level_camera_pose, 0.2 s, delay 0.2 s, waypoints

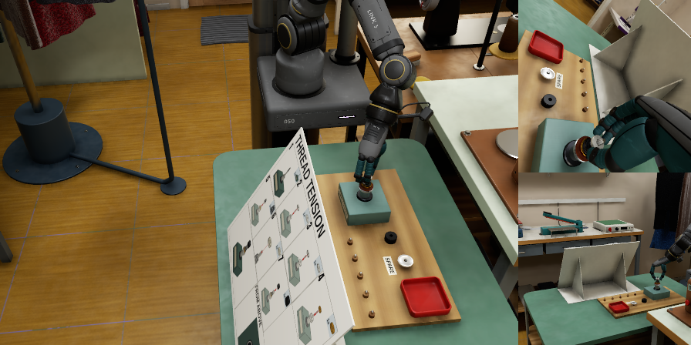R 215 731 794, 0 100 0, -57 0 -82, 14, tips 13 26 104, 20 53 105, 5 52 105. Base. Camera 840, -1 67 74, 100 2 0
R554683449500600500443500418014t500500500i500500500m500500500 B500500500

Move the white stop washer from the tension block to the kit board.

R553679449499600501443500418000t501509497i499495498m500495498
